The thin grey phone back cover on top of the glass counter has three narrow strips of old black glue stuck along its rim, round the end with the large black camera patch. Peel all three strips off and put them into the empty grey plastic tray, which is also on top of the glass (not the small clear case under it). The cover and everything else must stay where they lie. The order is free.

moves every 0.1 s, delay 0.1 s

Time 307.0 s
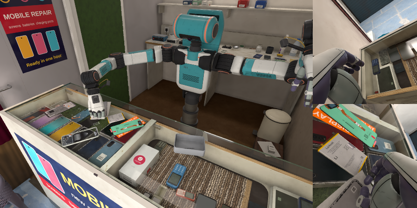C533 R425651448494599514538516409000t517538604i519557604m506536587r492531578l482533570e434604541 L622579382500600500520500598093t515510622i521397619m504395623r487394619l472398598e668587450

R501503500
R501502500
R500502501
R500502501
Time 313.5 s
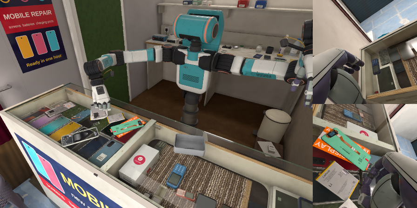C533 R439634441493599512548514414000t517543603i520551602m507533571r492529565l482531558e436597532 L622579382500600500520500598093t515510622i521397619m504395623r487394619l472398598e668587450

R546499478499488499500e509499474
R546500478499488498500e510499474
R547500478498488498500e511501474
R546501478498488499500e513502472
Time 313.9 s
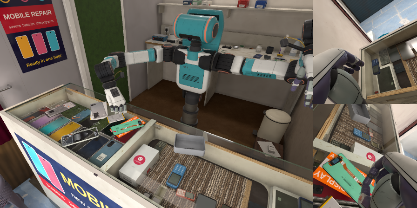C533 R459633431493599509564511424000t517543603i520551602m507533571r492529565l482531558e440598521 L622579382500600500520500598093t515510622i521397619m504395623r487394619l472398598e668587450

R546499477498488499500
R546499477499488498500
R546500478499488498500
R546500478498488498500
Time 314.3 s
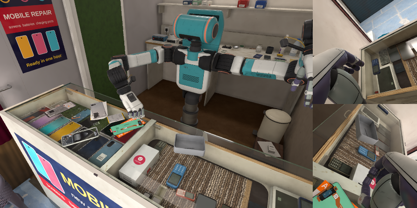C533 R480633420494600506577509437000t517543603i520551602m507533571r492529565l482531558e448599506 L622579382500600500520500598093t515510622i521397619m504395623r487394619l472398598e668587450

R546499478498488498500e525499469
R546499478499488498500e528497470
R546499477499488499500
R546500477499488499500
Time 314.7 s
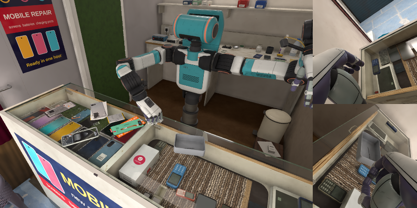C533 R500633410496600503588505452000t517543603i520551602m507533571r492529565l482531558e461598492 L622579382500600500520500598093t515510622i521397619m504395623r487394619l472398598e668587450

R546500478498488498500
R546502478499488498500
R544504479499489498500e547495472
R541506480499490498500e547489478
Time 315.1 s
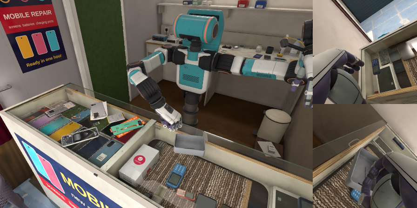C533 R521634400498600502595502469000t517543603i520551602m507533571r492529565l482531558e481598479 L622579382500600500520500598093t515510622i521397619m504395623r487394619l472398598e668587450

R534507483499491499500e547489483
R526507487499493499500e543494487
R516506492499496499500
R506502497499498500500
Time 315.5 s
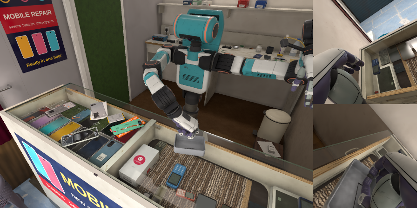C533 R534637393500600501598500481000t517543603i520551602m507533571r492529565l482531558e499595473 L622579382500600500520500598093t515510622i521397619m504395623r487394619l472398598e668587450

R500500500
hold
hold
R500506501
